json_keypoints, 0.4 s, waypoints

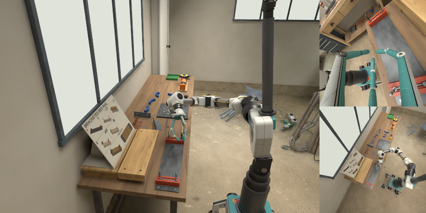R 502 -14 117, -20 74 -64, 45 -51 -74, 25, tips 0 -19 199, 16 9 200, -16 10 200. Base. Camera 432 1161 907, 16 -89 -43, -98 -18 0
{"arm": {"points": [526.5, -102.8, 193.0, 492.0, -2.1, 133.3, 512.0, -24.9, 100.2], "thumb": [0.0, -18.8, 199.4], "index": [16.2, 9.4, 199.6], "middle": [-16.4, 9.6, 199.6]}, "base": [0.0, 0.0, 0.000]}

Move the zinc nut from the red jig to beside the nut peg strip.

{"arm": {"points": [533.3, -61.1, 196.0, 499.6, 15.2, 106.6, 518.5, -19.2, 82.1], "thumb": [0.0, -19.2, 199.5], "index": [16.8, 9.9, 199.8], "middle": [-16.9, 10.1, 199.9]}, "base": [0.0, -0.1, 0.000]}
